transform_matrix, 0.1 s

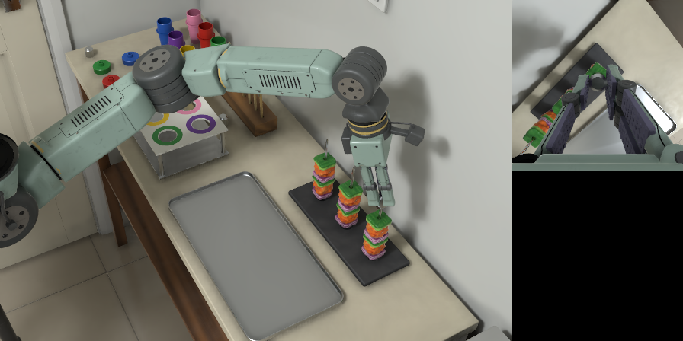R 871 -141 193, 22 -14 -97, -55 -84 0, 21. Base. Camera 421 -857 1049, 21 68 -70, 95 -30 -1
matrix: 0.807 -0.549 0.218 0.871 -0.530 -0.836 -0.144 -0.141 0.261 0.001 -0.965 0.193; gripper: 0.021
base: 0.000 0.000 0.000

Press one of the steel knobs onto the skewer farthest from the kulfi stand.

matrix: 0.811 -0.548 0.204 0.872 -0.531 -0.836 -0.136 -0.141 0.245 0.002 -0.969 0.192; gripper: 0.012
